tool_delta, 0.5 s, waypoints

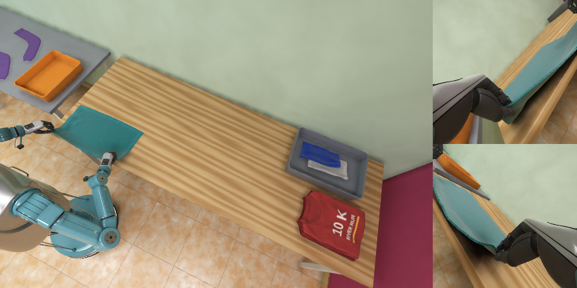R -510 1225 478, 2 92 40, 4 -40 91, 0, tips 16 36 125, 21 50 126, 3 51 125. L -909 1226 656, 28 92 28, -64 40 -65, 0, tips 16 -37 125, 22 -51 126, 6 -50 125. Base. Camera 1296, 7 90 44, 100 -8 0

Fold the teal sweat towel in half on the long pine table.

R486545472520497508500t504532485i497479490m501489494 L488454472479497493500t503468486i497522489m499509495
